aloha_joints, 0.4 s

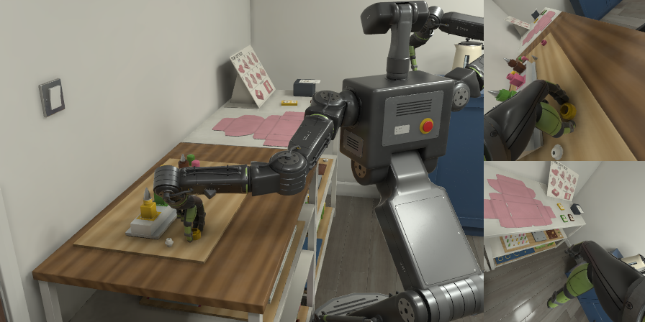R joints -1 114 33 122 -78 74 -136, 382 -306 314, 0 0 -100, 100 0 0, 96, tips 15 -12 123, 21 106 124, 4 106 125, -13 107 122, -28 104 102. L joints 109 139 -96 67 110 -101 -104, -23 653 26, 1 0 -100, -81 58 -1, 44, tips 15 -17 124, 24 -76 125, 6 -77 125, -10 -40 66, -21 -39 60. Torso joints 343. Base. Camera -1220 925 707, 88 -31 -36, -34 -94 -3
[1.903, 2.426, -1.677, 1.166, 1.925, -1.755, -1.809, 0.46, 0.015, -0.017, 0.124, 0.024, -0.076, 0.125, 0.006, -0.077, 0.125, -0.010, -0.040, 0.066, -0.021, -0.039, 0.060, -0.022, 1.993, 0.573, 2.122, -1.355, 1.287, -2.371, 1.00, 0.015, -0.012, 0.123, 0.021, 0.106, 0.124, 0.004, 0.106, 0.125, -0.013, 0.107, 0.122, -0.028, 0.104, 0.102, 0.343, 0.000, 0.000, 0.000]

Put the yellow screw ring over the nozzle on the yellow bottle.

[1.881, 2.425, -1.688, 1.167, 1.949, -1.739, -1.816, 0.30, 0.015, -0.025, 0.124, 0.024, -0.067, 0.125, 0.006, -0.069, 0.125, -0.010, -0.040, 0.066, -0.021, -0.039, 0.060, -0.022, 1.994, 0.574, 2.121, -1.354, 1.287, -2.372, 1.00, 0.015, -0.012, 0.123, 0.021, 0.106, 0.124, 0.004, 0.106, 0.125, -0.013, 0.107, 0.122, -0.028, 0.104, 0.102, 0.343, 0.000, 0.000, 0.000]
